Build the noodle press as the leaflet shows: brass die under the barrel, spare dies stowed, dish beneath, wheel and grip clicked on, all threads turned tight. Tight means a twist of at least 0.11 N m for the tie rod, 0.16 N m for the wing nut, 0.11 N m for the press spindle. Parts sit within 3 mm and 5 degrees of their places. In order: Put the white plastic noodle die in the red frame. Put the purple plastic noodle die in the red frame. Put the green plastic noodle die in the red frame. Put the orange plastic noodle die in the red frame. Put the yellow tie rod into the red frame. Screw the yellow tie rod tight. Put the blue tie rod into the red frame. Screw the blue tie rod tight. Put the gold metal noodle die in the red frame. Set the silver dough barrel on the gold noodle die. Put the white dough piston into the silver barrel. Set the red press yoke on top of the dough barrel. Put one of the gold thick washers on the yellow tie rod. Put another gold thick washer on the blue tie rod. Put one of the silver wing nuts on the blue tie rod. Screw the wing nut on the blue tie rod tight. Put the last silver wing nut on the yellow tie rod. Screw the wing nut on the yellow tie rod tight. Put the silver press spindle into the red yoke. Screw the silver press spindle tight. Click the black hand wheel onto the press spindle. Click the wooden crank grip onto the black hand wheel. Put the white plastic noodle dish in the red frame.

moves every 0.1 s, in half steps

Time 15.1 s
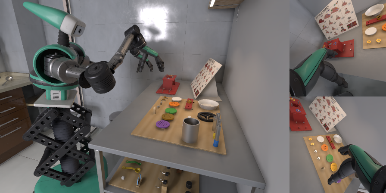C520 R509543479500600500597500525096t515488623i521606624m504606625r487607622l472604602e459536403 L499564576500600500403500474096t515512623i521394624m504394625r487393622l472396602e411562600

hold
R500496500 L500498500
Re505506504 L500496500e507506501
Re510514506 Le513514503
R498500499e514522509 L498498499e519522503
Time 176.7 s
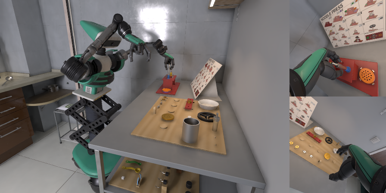C520 R493528476505600498595495471079t515500624i524593626m507594625r490540566l479539560e419535439 L550562593500600498412499453025t515473625i523434625m506433626r490460566l479461559e485520658

L500498500503388500500
L500498500502388501500t500498500i500499501m500501500e538466402
L498502499502390504500t500494500i500503501m500506500e530468399
L498500499503390503500t500494499i500504500e523474401
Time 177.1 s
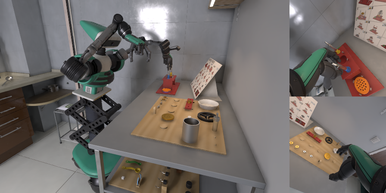C520 R493528476505600498595495471079t515500624i524593626m507594625r490540566l479539560e419535439 L550562593500600499471499404019t515470625i523435626m506437626r490460566l479461559e492513640

L498496499502400501500t500494500i500506500m500506500e512474411
L498498499502420501500t500495500i500506500m500506500e503476424
L499496502500450500500t500501500i500506500e497480451
L499498502t500497499i500501499m500502499
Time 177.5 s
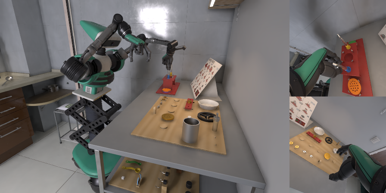C520 R493528476505600498595495471079t515500624i524593626m507594625r490540566l479539560e419535439 L550562593500600500520500402011t515468625i524441626m506443626r490460566l479461559e493508624

L500498503500512500500t501488496i499504498m500504497r500499498l500500499
L500498500500540500500t502481493i499506497m499506496r500500497l500500497
L499498502500572500500t503481494r500500497
L500498503500602500500t502482493i499507497m500507496r500500497l501500497
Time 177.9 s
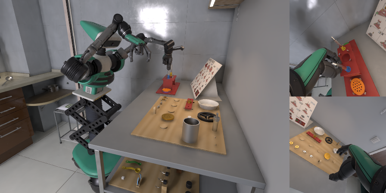C520 R493528476505600499595495471079t515500624i524593626m507594625r490540566l479539560e419535439 L550562592500600500484500401007t516465624i524441625m505444624r490460562l479461557e491507629

L500498503500620500500t502481493i498508497r500500497
L500498503500626500500r500500497l501499498e473536616
L500498500500626500500r500500497l500500498e478570623
L502498501498626499500i499509497l500500498
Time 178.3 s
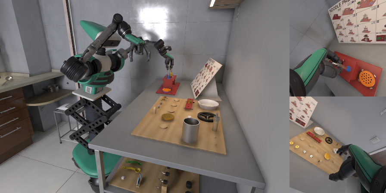C520 R493528476505600498595495471079t515500624i524593626m507594625r490540566l479539560e419535439 L550562593499600500413499450007t516464624i523441625m506443624r491460559l479460554e486513651

L502498501498626499500t500481493r500499498l500500498
L500498500498626499500
L500498500498622499500e464552559
L500498500498614499500m499508497r499499499l500499499
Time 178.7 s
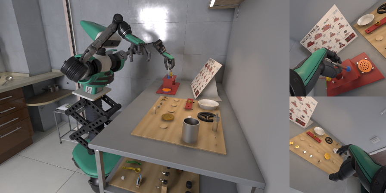C520 R493528476505600498595495471079t515500624i524593626m507594625r490540566l479539560e419535439 L550562593499600500406499535007t516464624i524441625m506443624r491459557l479460552e478527668

L500498497498610499500
L500500497500610500500
L498500499500610500500m500508496r500499499l500499499
L498500499500614500500
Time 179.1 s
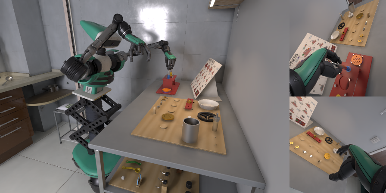C520 R493528476505600498595495471079t515500624i524593626m507594625r490540566l479539560e419535439 L551562593500600501457499591007t515464624i524441625m506443625r490458556l478459551e479531669

L498500499500616500500
L497498497497600500500
L497498497499576502500
L497498497500544500500
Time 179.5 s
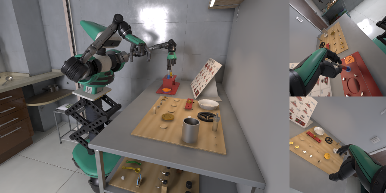C520 R494528476505600498595495471079t515500624i524593626m507594625r490540566l479539560e419535439 L551562593500600499520501598007t515464624i524442625m506443625r490458556l478458551e489532659

L496498499501518498500
L496498499
hold
Lt501485494i498507497m500506497r500499500
Lt500494498i499503499m500502499
Lt500501500i500499500m500499500r500501500
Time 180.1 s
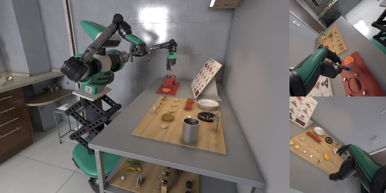C520 R493528476505600498595495471079t515500624i524593626m507594625r490540566l479539560e419535439 L551562593500600499524501597008t515466624i524442625m506443625r490457556l478458551e490532657

Lr500501500
Lt500501500i500498500m500498500
Lt500501500i500497500m500497500
Lt501504500i500494500m500493500r500500501l500500501
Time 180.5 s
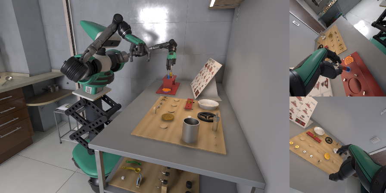C520 R493528476505600498595495471079t515500624i524593626m507594625r490540566l479539560e419535439 L550562592500600500524500597014t514468624i524439625m506440625r490458556l478458551e490532657

Lt501506499m500493500r500501504l500501504
Lt500505500i500496501r500501503l501503504
Lt500502500r500501506l501502505
L500500500500498500500l500500503
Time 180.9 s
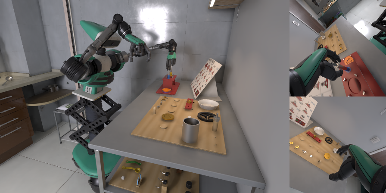C520 R493528476505600498595495471079t515500624i524593626m507594625r490540566l479539560e419535439 L550562593500600500523500597025t515473624i524433626m506434625r490460562l479461556e490532657

L499500502500478500500r500500504l500500503
L499500502500452500500
L499498502500422500500r500500502l500500502e459500549
L499498502500402500500
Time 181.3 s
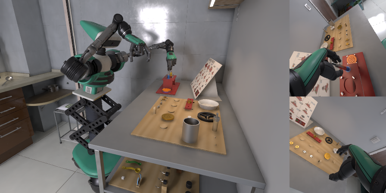C520 R493528476505600499595495471079t515500624i524593626m507594625r490540566l479539560e419535439 L551562593499600501483499599025t515473624i524433626m506434625r490459565l478461559e486532663

L499496502498394499500l501500501
L498498499498392499500e460498535
L500498497498390499500
L500498497498390499500
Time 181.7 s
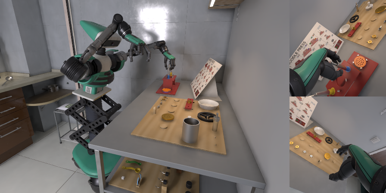C520 R493528476505600498595495471079t515500624i524593626m507594625r490540566l479539560e419535439 L550562593499600500419500559025t515473624i524433626m506434625r490459566l479461560e478532670

L500498500500388500500e507466482
L500498500501388498500
L500498500501388498500
L500498497502390501500e540448434
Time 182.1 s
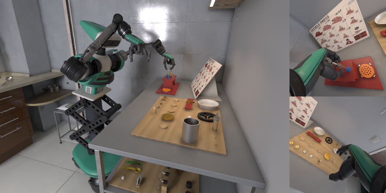C520 R493528476505600498595495471079t515500624i524593626m507594625r490540566l479539560e419535439 L550562593500600499401500484025t515473624i524433626m506434625r490459566l479461560e481525665

L501500498502390501500
L500498500503388500500e543452408
L498500499502388501500
L498498499503390503500t500499501i500503500m500501501e534464400
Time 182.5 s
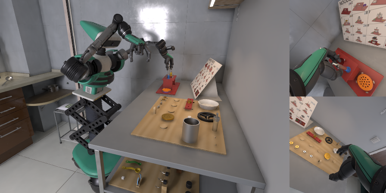C520 R493528476505600498595495471079t515500624i524593626m507594625r490540566l479539560e419535439 L550562593501600498441499419025t515473624i524434626m506434625r490459566l479461560e489516648

L498500499502390504500t500496501i500506500m500504501e527466400
L500498500502392501500t500495500i500506500e519470403
L498498499502406501500t500493500i500506500m500506500e511478415
L498498499502426501500t500494500i500505500m500506500e503480432
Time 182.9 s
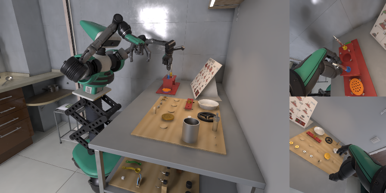C520 R493528476505600498595495471079t515500624i524593626m507594625r490540566l479539560e419535439 L550562592500600500509500400012t515467625i524441626m506440626r490459566l479461560e493510629

L500498500500458500500t500495500m500505500
L499498502500488500500t501493497i499504498m500502498l500500499
L499500502500522500500t502486495i498508497m500505497r500500497l500500497e489488509
L499498502500550500500t502490496i498505498m500502498
